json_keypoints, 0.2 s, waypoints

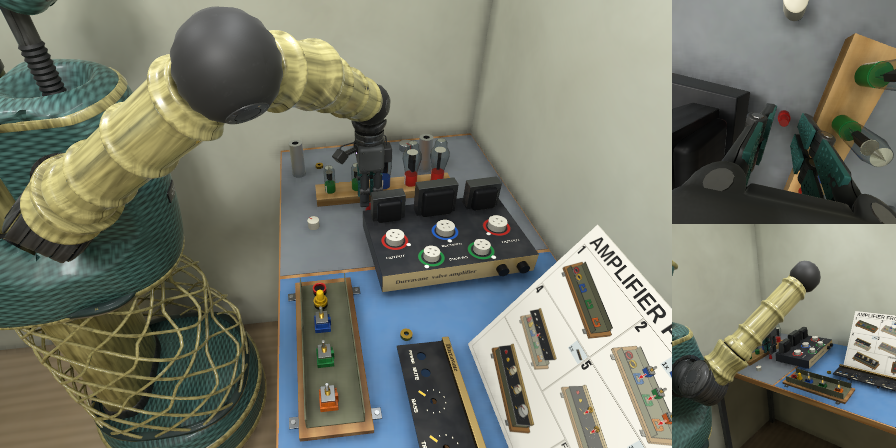R 667 -39 60, 0 0 -100, 2 100 0, 31. Base. Camera 526 -875 685, 5 76 -64, 99 -11 -5
{"arm": {"points": [667.2, -39.1, 179.8, 666.7, -65.0, 59.8, 667.8, -13.8, 59.7]}, "base": [0.0, 0.0, 0.000]}

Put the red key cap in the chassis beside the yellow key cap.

{"arm": {"points": [666.7, -39.2, 175.5, 666.6, -65.0, 55.5, 667.6, -13.8, 55.4]}}
